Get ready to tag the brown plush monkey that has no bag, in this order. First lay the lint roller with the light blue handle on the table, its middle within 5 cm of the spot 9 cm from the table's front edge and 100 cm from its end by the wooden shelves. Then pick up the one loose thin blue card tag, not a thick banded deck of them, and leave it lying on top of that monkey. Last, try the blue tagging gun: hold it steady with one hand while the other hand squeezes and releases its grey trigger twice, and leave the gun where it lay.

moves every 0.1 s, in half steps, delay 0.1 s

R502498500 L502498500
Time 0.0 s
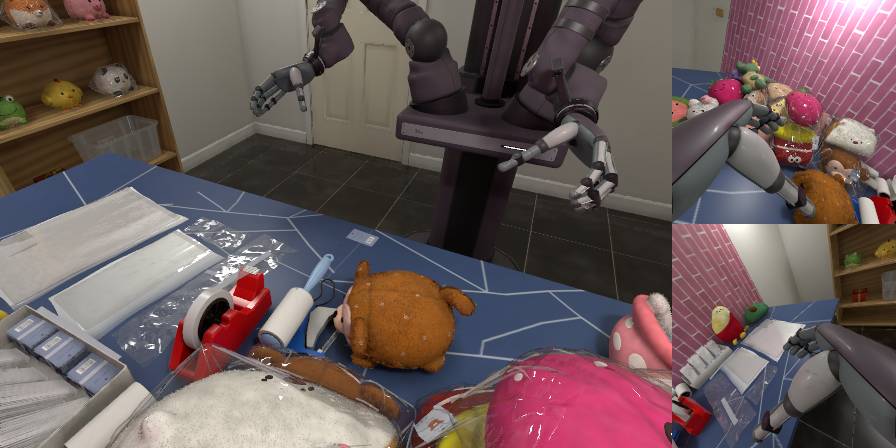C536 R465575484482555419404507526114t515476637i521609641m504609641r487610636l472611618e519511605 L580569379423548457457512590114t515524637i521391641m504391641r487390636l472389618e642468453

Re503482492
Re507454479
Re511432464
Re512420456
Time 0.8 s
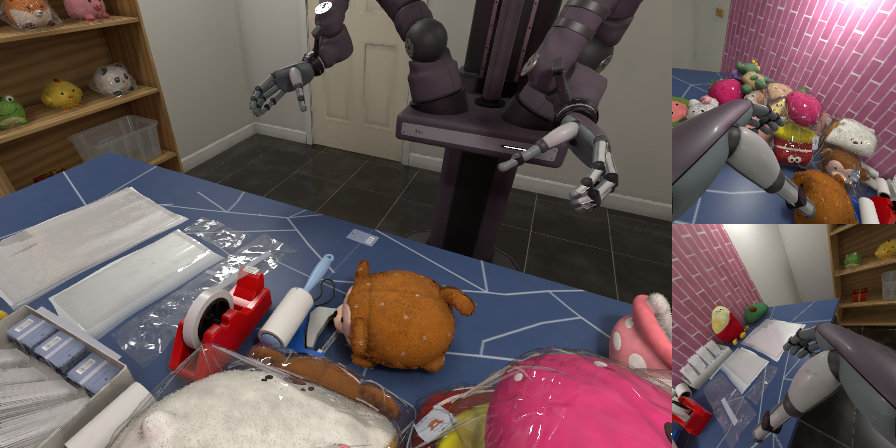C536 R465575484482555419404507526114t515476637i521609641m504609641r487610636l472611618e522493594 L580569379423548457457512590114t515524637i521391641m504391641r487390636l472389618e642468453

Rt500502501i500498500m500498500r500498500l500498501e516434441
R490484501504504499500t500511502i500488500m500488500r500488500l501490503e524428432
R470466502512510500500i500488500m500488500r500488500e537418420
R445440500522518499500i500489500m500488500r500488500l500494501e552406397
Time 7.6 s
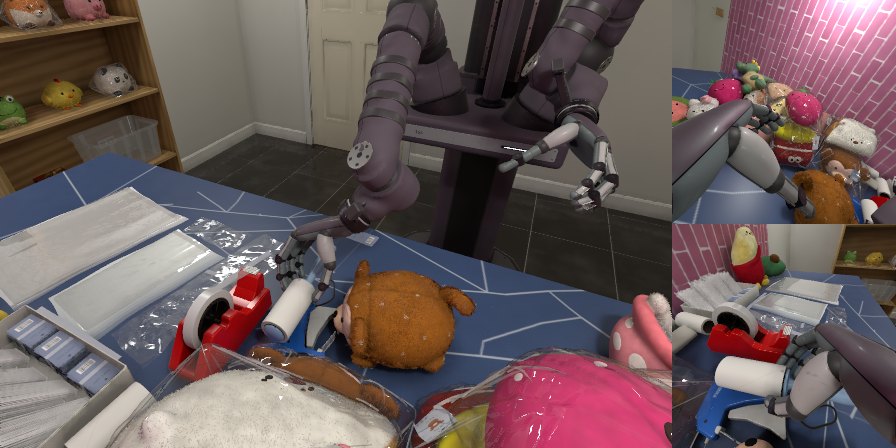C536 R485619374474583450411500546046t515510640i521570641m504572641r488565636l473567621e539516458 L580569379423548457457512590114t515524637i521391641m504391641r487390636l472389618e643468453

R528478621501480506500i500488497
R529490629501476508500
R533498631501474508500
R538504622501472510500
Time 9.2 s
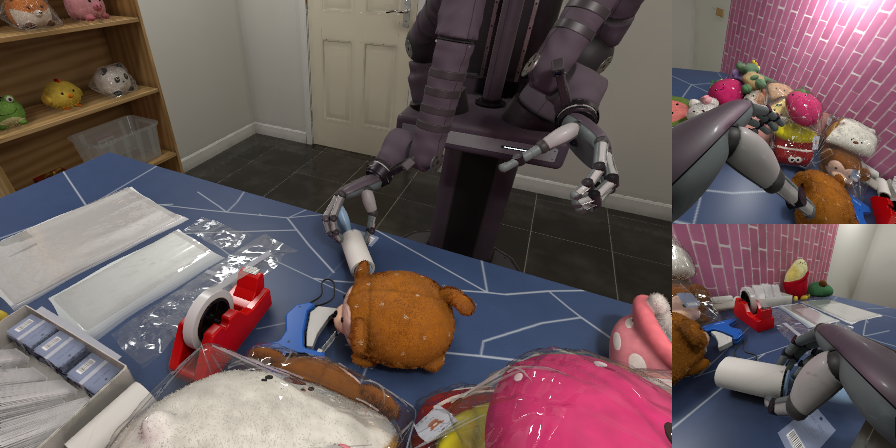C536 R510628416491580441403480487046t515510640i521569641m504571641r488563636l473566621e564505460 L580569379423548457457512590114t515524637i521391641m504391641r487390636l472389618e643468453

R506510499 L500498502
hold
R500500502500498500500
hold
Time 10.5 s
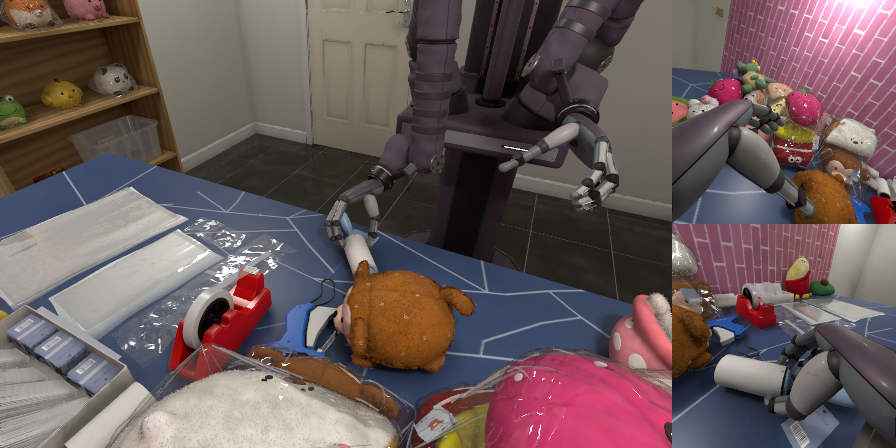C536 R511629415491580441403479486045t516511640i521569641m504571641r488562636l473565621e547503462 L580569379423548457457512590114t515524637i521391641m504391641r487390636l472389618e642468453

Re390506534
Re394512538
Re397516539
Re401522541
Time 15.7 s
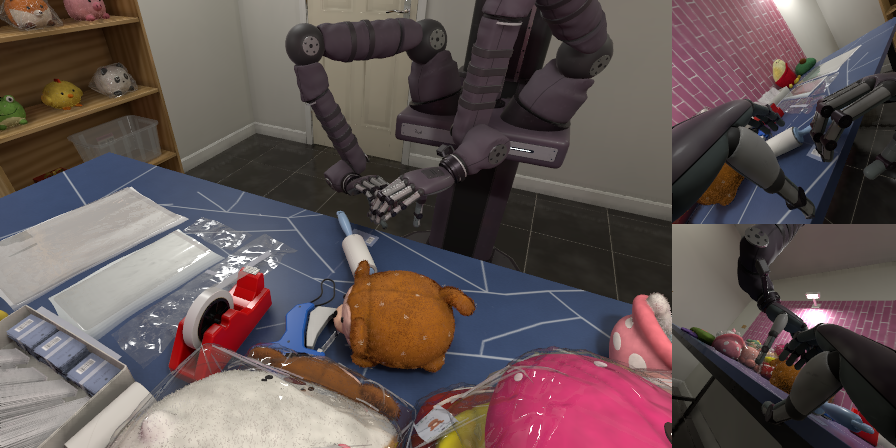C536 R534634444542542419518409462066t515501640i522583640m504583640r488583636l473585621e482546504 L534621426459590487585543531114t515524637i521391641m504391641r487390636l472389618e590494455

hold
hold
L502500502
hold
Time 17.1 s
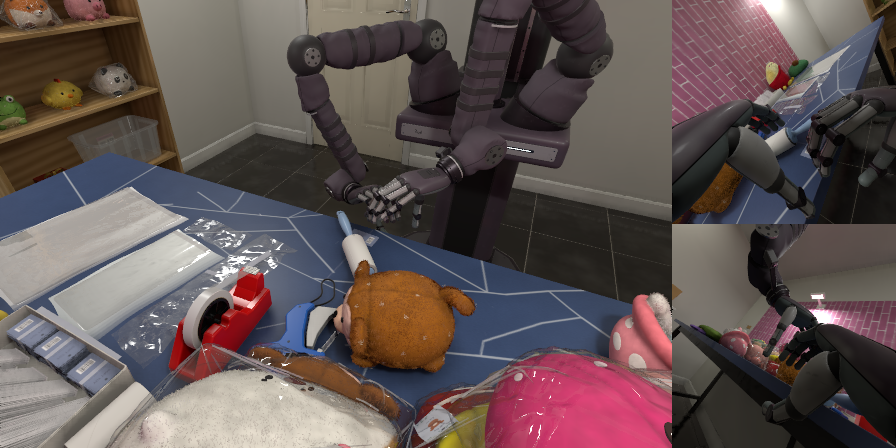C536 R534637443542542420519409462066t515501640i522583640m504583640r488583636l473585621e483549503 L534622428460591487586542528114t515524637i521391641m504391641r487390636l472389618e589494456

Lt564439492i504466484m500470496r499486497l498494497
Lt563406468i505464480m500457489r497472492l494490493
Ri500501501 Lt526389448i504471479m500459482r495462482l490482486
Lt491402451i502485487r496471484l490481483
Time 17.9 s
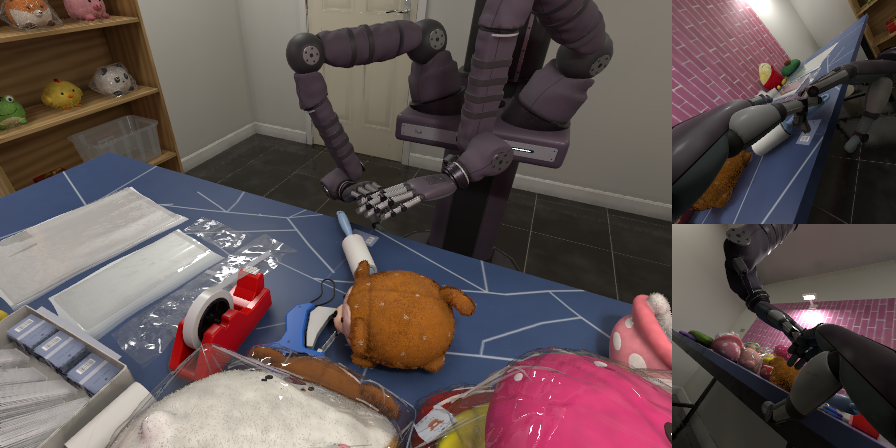C536 R531634443544539419513408463078t515501640i512605636m502583640r488583636l473585621e482548504 L538626428461591485589541521072t595426603i527343612m504335621r482343615l460367601e588497455

Ri511464504 Lt452479503i502531523m501629467r508617496l511582511
Ri511461502 Lt446480498i502523515m501593430r508608442l518598468
Ri509462500 Lt455473485m501532439r498559428l514564439
Ri508466498 Lt464470481i500510504m501502476r500510454l507518449
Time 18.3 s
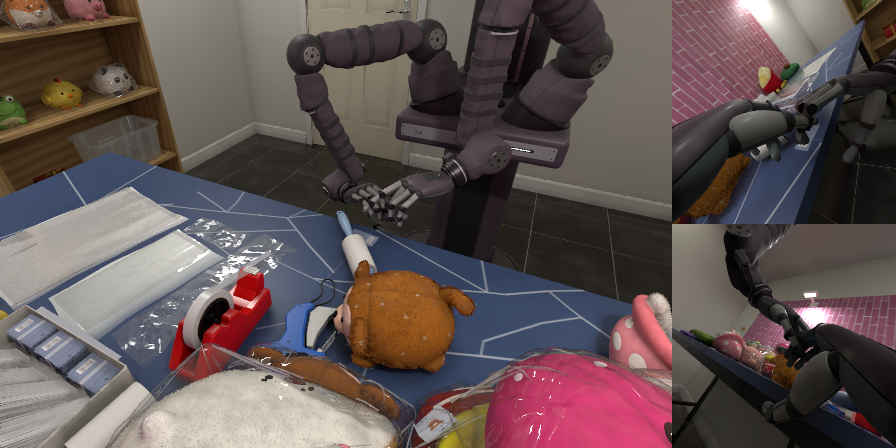C536 R532636441544541420514409461069t515501640i516589640m504581640r488583636l473585621e483548503 L536625430460591487589542520006t565443627i530375637m505470584r489470591l475467592e588496456

Lt471466473i499507503m500500492r502499484
Lt475463471m500499493r501499493l501499494
Rt500499500i501499500m500499500 Lt480460464
Rt500494501i500505501m500487496r500493498l499499500 Lt484464467
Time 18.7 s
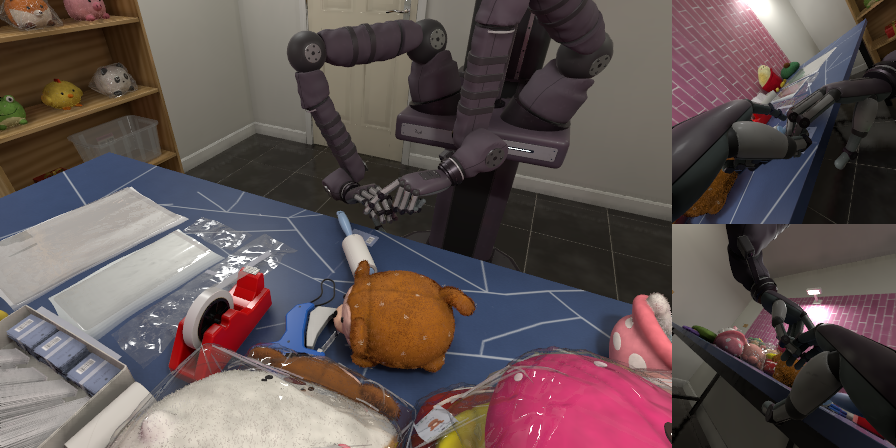C536 R533635440543543421515410459068t515502640i518586641m504582640r488583636l473585621e483546502 L536625432461591487589541522002t551443627i529382640m505469568r491471562l478470557e587496457

Rt500486500i500510501m500469479r501475487l499481497 Lt486465466
Rt500479499i502507502m504453453r502455462l501454479 Lt487467466
Rt500481497i502506501m505457446r503459449l504450456
Rm506469459r502479453l505470450 Lt484467467
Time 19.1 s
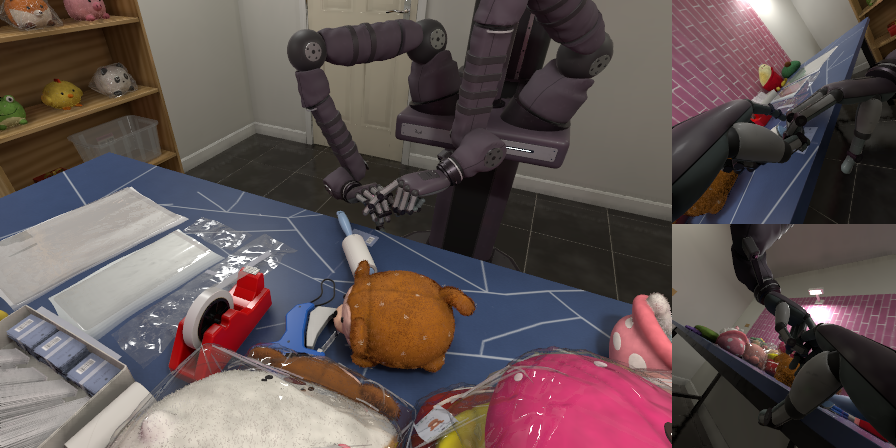C536 R534635440543544421518410460089t515480639i515608641m503559611r490537598l474539597e483545501 L535626432462591487589540522000t553436621i529382640m506469567r491471561l478470556e587496457

Rm504476468r502494478l503492468 Lt482467467
Rm503478478r501499492l502501486
Rm502480477r500500495l501501495 Lt480467467
Rm502480475
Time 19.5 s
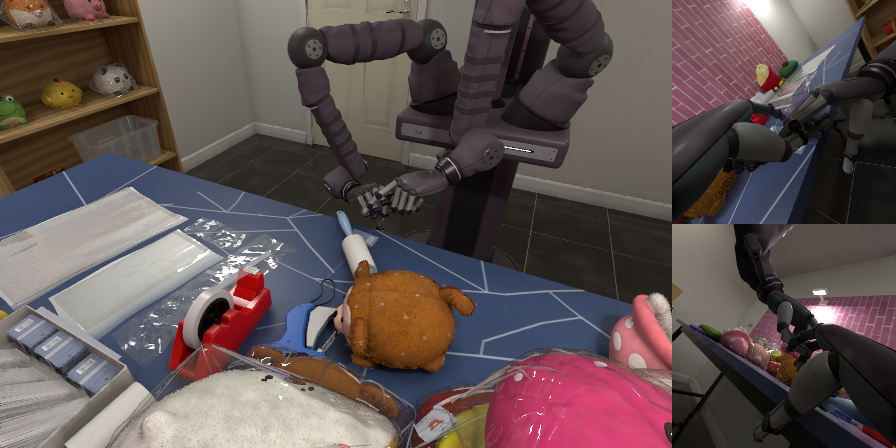C536 R534635439544545422520411459090t515476637i515609641m505553598r492531574l477531564e484544501 L535626432463592486589540522000t554436622i529382640m506469567r491471561l478470556e587496458

Rm501479474 Lt479467467
Rm501480474
Rm500482476 Lt478467467
Lt478467467
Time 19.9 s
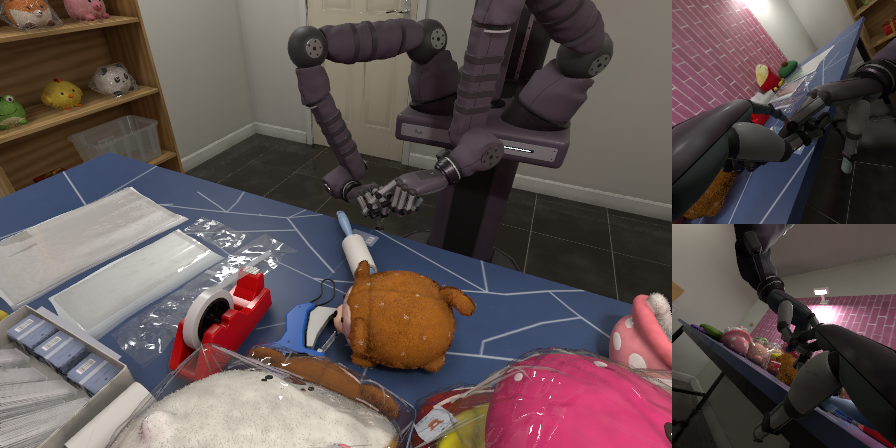C536 R534635439544546423520411459089t515476637i515609641m505549592r491532570l478531563e484543500 L535626433463592487589540521000t553436622i529382640m506469567r491471561l478470556e587496458

Lt477467467
Rm499484479 Lt477467467
Ri500501500 Lt477467467m500499500
Rm498484480 Lt477466466
Ri500502499 Lt477466466
Rm498483480
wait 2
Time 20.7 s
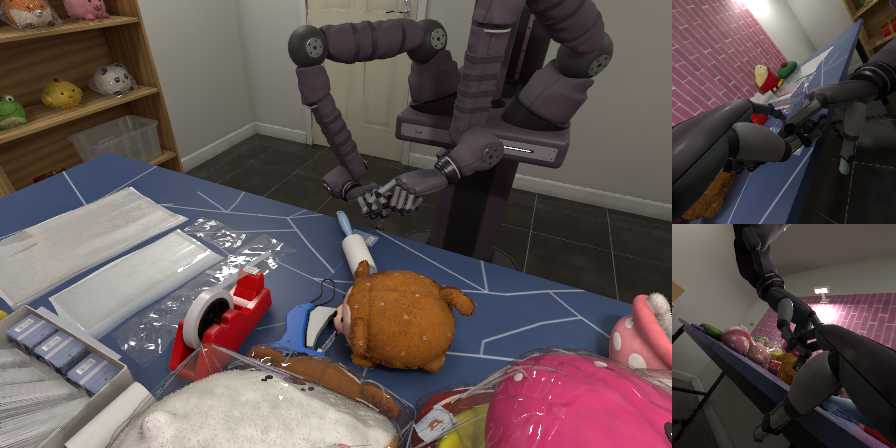C536 R534635439544547423520412458088t515476637i515609641m505548591r491532570l478531563e484543500 L535626433462592487589540521000t550437624i529382640m506469567r491471561l478470556e587496458

Ri500503499 Lm500501501
hold
hold
Rm499484479
Ri500504500 Lt478466466
hold
Ri500504499
hold
Lt478466465
hold
Lt478466466
Lt478466465
hold
Ri500504499 Lt478466466
Lt478466465
Lm500499500
Rm499483479 Lt478466466
Lt478466465
hold
Lt478466466m500501500
Ri500504498 Lt478466465
hold
Lt478466466
Lt478466465
Lm500500501
hold
Ri499505499m500484479
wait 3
Rm499484479 Lt479482488m500501501
Lt478516510
Ri501503499 Lt478517511
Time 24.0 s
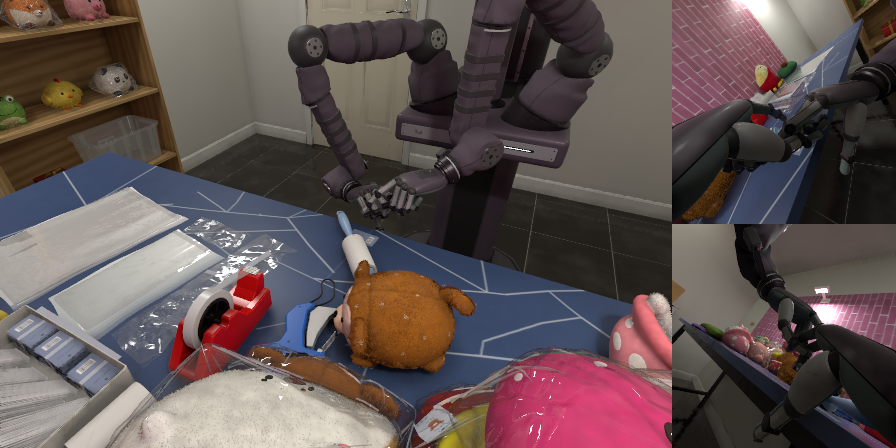C536 R535636439544547424521412458087t515476637i514613640m506543588r491532570l478531563e484543500 L534625433461591487589541522009t553450630i529382640m506469568r491471561l478470556e587496458

Ri501499501m499489482 Lt473527511
Ri501496501 Lt467533509
Rm499493485 Lt465534507
R495500521488504498500m500496493 Lt476529501
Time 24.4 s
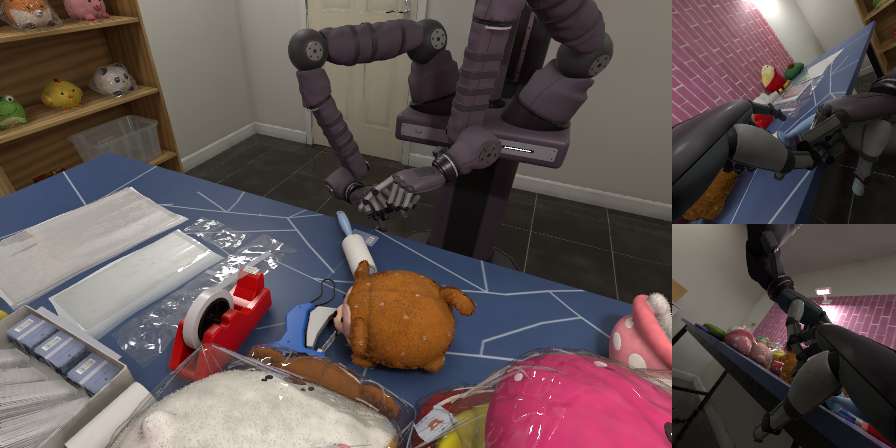C536 R535638442543547423521411458082t515476637i515612640m505533573r491532570l478531563e483546502 L534622428460590486586543528048t534489642i529382640m506469568r491471561l478470556e589494457

Rm501500503 Lt494520498
Rm501502506 Lt498513498
R502498498m501502507 Lt499508498
Rm501502506
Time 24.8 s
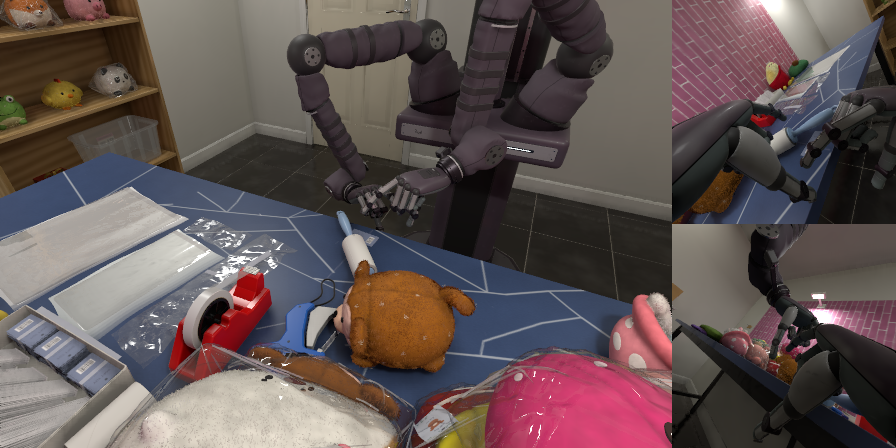C536 R535637443542543420520410462081t515476637i515610640m506533575r491532570l478531563e483548503 L534622428460591487586542528074t522515640i529382640m506469568r491471561l478470556e589494456

Rm501502504
hold
hold
hold
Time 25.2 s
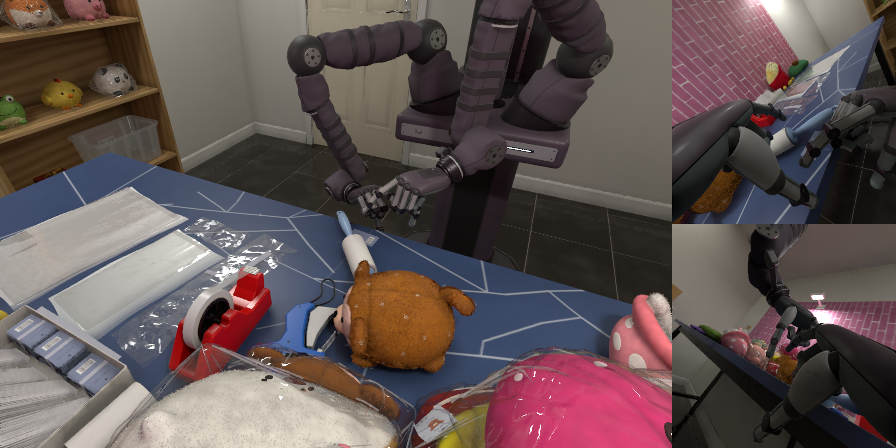C536 R534637443542542420520409463082t515476637i515610640m507535580r491532570l478531563e483549503 L534622428460591487586542528077t521519639i529382640m506469568r491471561l478470556e589494456

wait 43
R497498510t501518502i500487500
R493498521
R486498532t500515501i499488500
R483498537t500511500i500487500
R483498535t500512500i500487500
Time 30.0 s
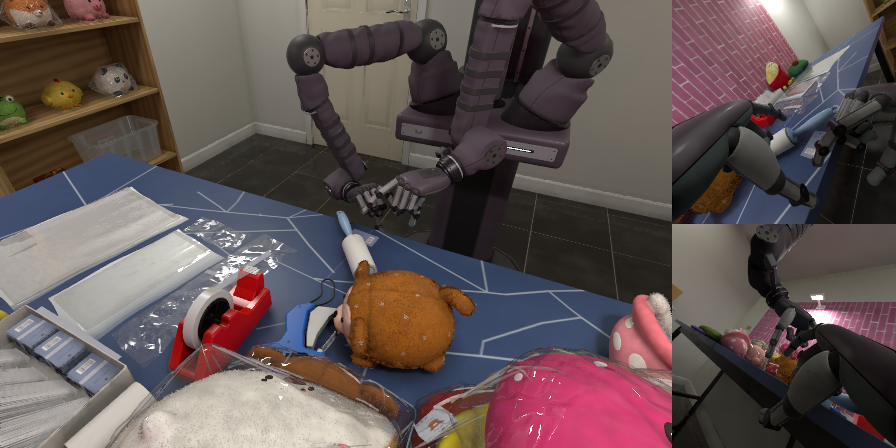C536 R533637446542542420520409462056t515494640i515595640m507535580r491532570l478531563e482548505 L534622428460591487586542528077t521519639i529382640m506469568r491471561l478470556e589494456

R486498530t500511500i500488500
Rt500510500i500488500
R497500510t500508500i500488500
Ri500488500
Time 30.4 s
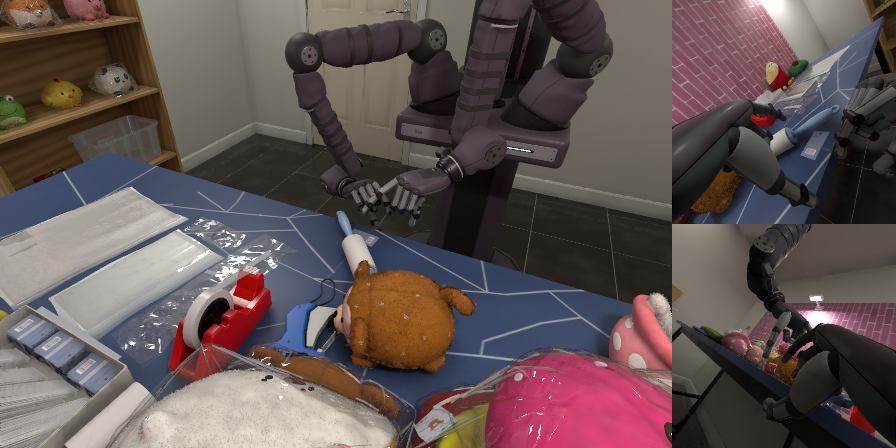C536 R531637450542542420520409463033t515508640i515578641m507535580r491532570l478531563e481548507 L534622428460591487586542528077t521519639i529382640m506469568r491471561l478470556e589494456

Rt500503500i500488500
Rt500503500i500490500
Rt500505500i500495500
Rt500507500i500497500
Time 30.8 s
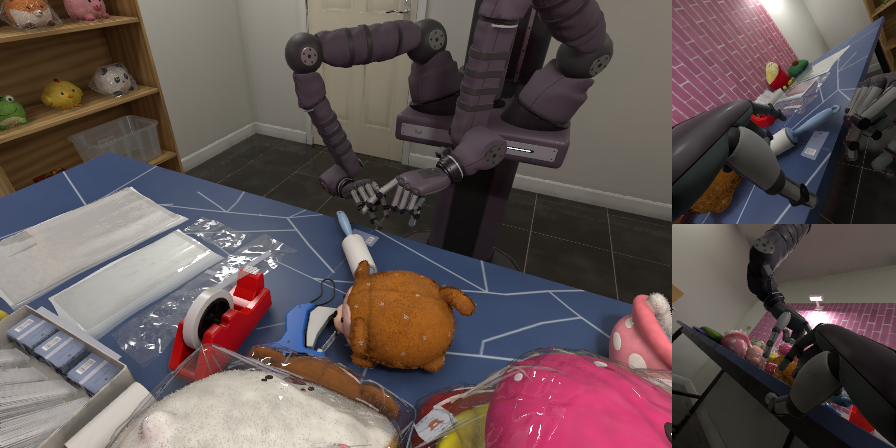C536 R530638451542542420520409463020t515515640i515563641m507535580r491532570l478531563e481548507 L534622428460591487586542528077t521519639i529382640m506469568r491471561l478470556e589494456

Rt500499500i500499500
Rt500506499i501490497m500500499r500500499l500500499
Rt500505500i500499500m499500500r501500500l500501500 Lt505473505m500499499
Rt501510499i501493498m500500499r500500499l500500499 Lt512409483
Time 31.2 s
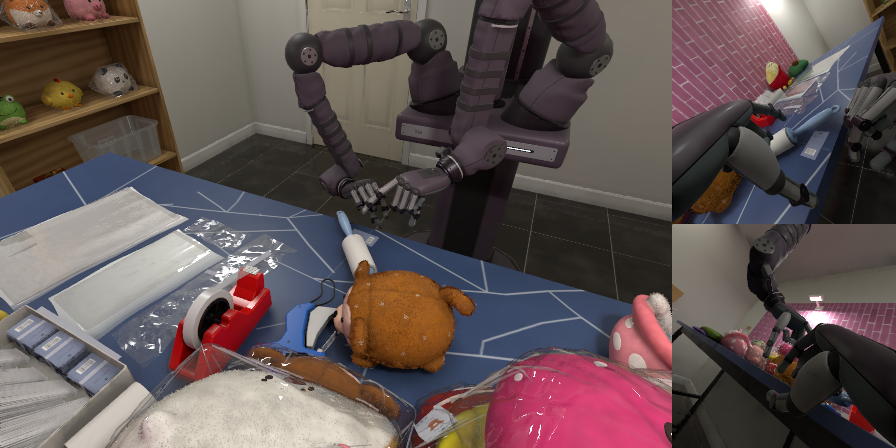C536 R530638451542542420520409463012t515519639i516557639m507535579r491532570l478532562e481548507 L534622428460591487586542528077t522518640i529382640m506469568r491471561l478470556e589494456

Rt501518496i502485494m500500496r500501497l500501497 Lt511405472
Rt502526492i503476489r500500496 Lt507436469
Rt501521493i502483492m500500496r500500496l500500497 Lt502474477
Ri501490495m500500496r500501496l500501497 Lt501491491
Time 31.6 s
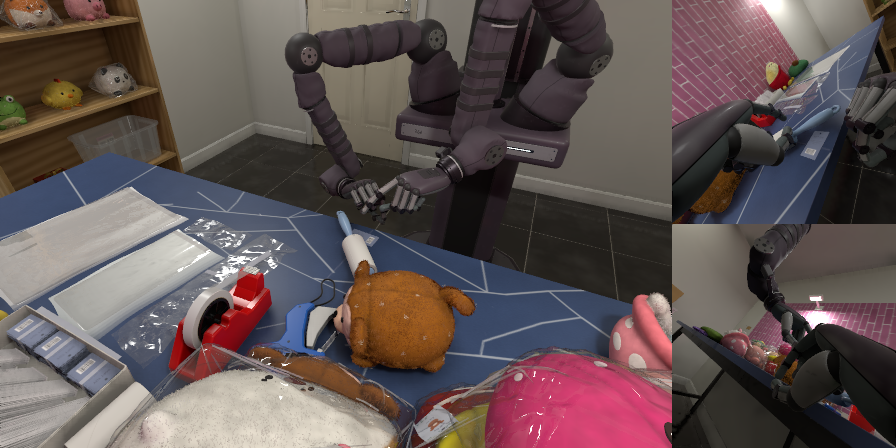C536 R530638451542542420520409463000t516536636i518545635m507535575r491532566l478533559e481548507 L534622428460591487586542528000t534420615i529382640m506468567r491471561l478470556e589494456

Rt501513495i500491495m500500496r500501496l500501497 Lt500494495
Ri500492495m500500496r500501497l500501497 Lt500497496
Rt501512495i501492495m500500496r500501497l500501497 Lt500498497
Rm500501496r500501497
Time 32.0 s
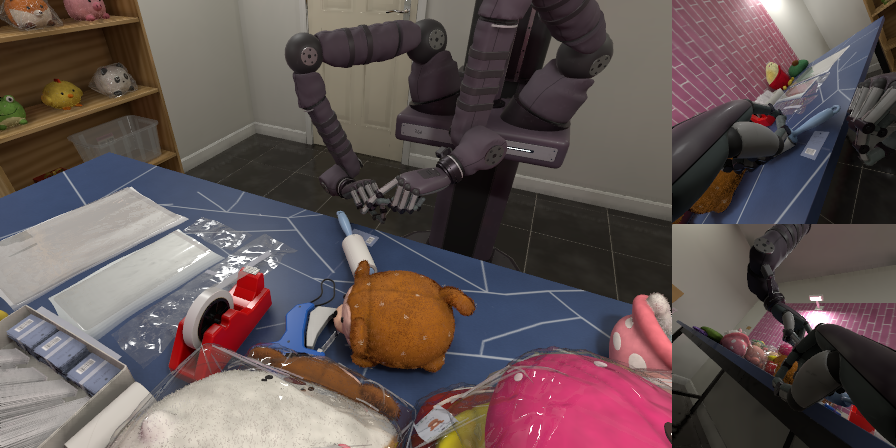C536 R530638451542542420520409463000t516537636i516546635m507535570r491534562l478534555e481548507 L534622428460591487586542528000t534412606i529382640m506468567r491471561l478470556e589494456

Rt499483503i499518506m500500507r500499507l500499506
Rt499482503r500499507l500498506
Rm500500508r500499507l500499506
Rt500495501i499504501m500500505r500499504l500499503 L502502500
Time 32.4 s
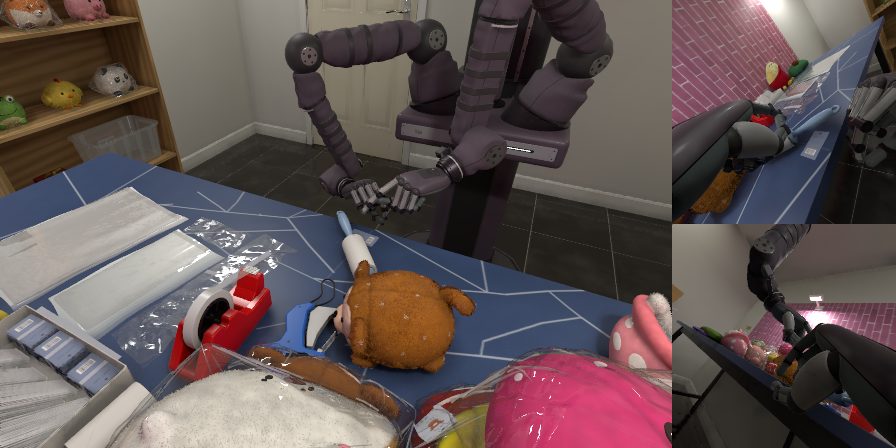C536 R530638451542542420520409463014t515521639i515563640m507535576r491533567l478532560e481548507 L534622428460591487586542528000t534412606i529382640m506468567r491471561l478470556e589494456

L502518500
Ri500499500 L502538500e475536492
Rt500501500 L502562502e463558485
Ri500499500 L502578502e457574482
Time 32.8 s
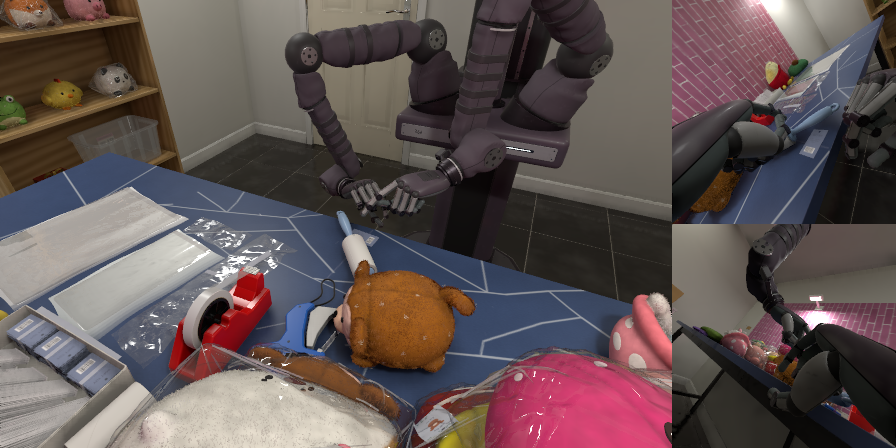C536 R530638451542542420520409462014t515520639i515563640m507535580r491532570l478532562e481548507 L534625427460591487586542528000t534412606i529382640m506468567r491471561l478470556e586499455

Rt500501500i500499500 L504582501e461578479
L504576499e467574481
Rt500502500i500499500 L502562500
Ri500499500 L502548500
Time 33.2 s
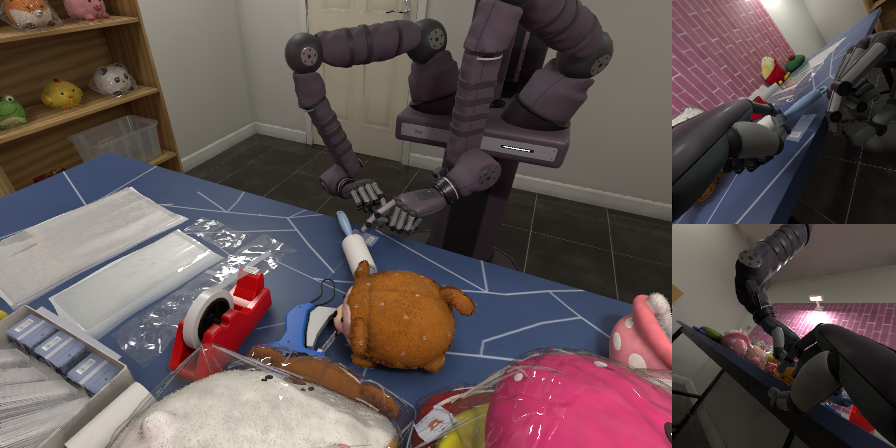C536 R530638451542542420520409462012t515522639i515562641m507535580r491532570l478532562e481548507 L534639427460591487586542528000t534412606i529382640m506468567r491471561l478470556e581511452

L502532502
L502520502
hold
hold
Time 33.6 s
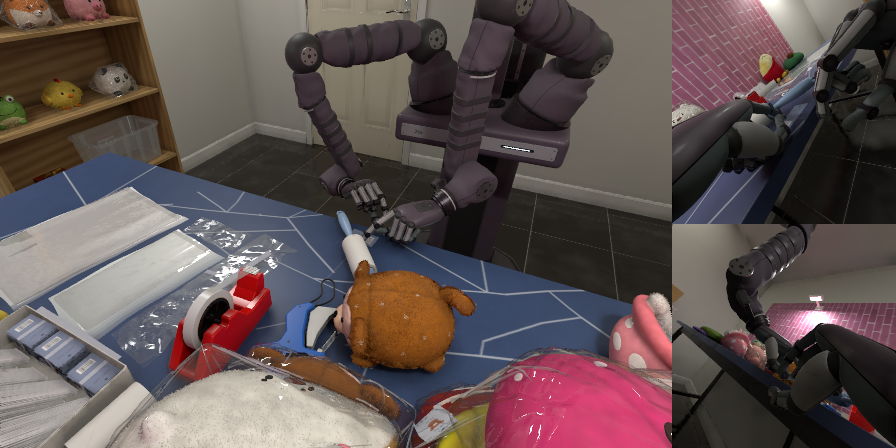C536 R530637451542542420520409463011t515523639i515562641m507535580r491532570l478532562e481548507 L534643427459590487586543528000t534412606i529380639m506468567r491471561l478470556e579515451

Li500504502
hold
Li500506502
hold
R502498500 L506502501i500506502
R504498497 L512500500i500507503
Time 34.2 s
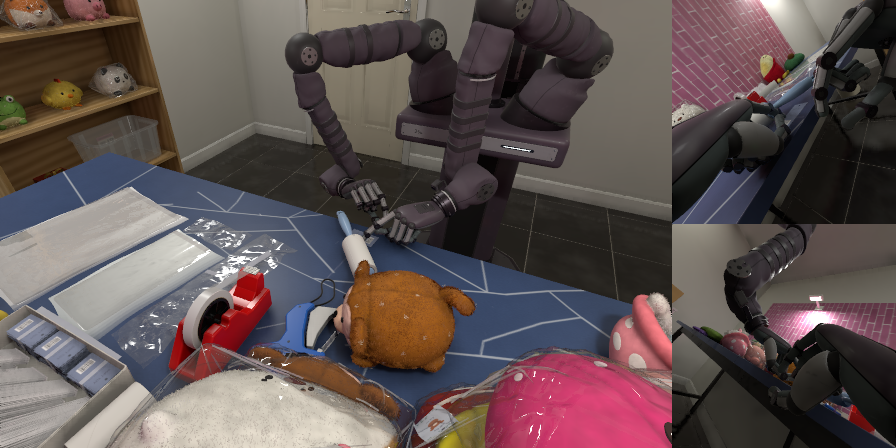C536 R530638451542542420520409463011t515523639i515562641m507535580r491532570l478532562e481548507 L534644427458590487585544528000t534412606i530380639m506468567r491471561l478470556e579515450

R505498493 L524500501
R508496489 L540500500i500508503
R510496484 L557500502i499508503
R513496480 L573500502i499508503
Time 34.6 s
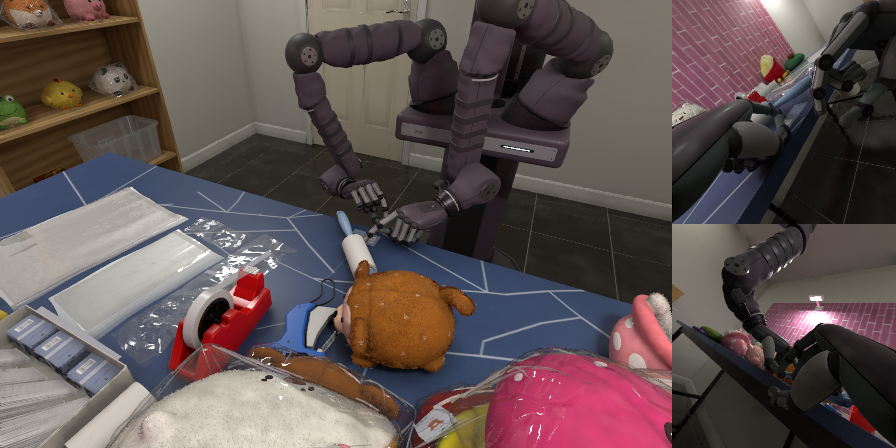C536 R531637449542542420520409462011t515523639i515562641m507535580r491532570l478532562e481548506 L537643427458590487586544528000t534412606i531380639m506468567r491471561l478470556e580515449

R515496478 L581500500i498509503
R515496476 L585500500e511504480
R513496478 L579502501
R512498482 L571502502
